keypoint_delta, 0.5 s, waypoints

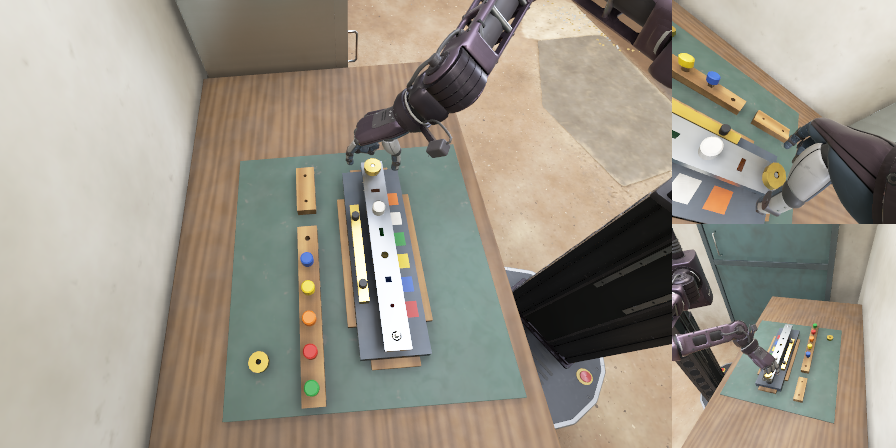R 47 501 381, 0 100 0, -99 0 17, 46, tips 13 -1 104, 12 78 105, 5 37 63, -8 34 55, -18 33 50. Base. Camera 599, -3 89 46, 100 3 0

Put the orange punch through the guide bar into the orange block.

R467492423481499515521500485t500517499i501483499m500500499r500500500l500500499 B500500501
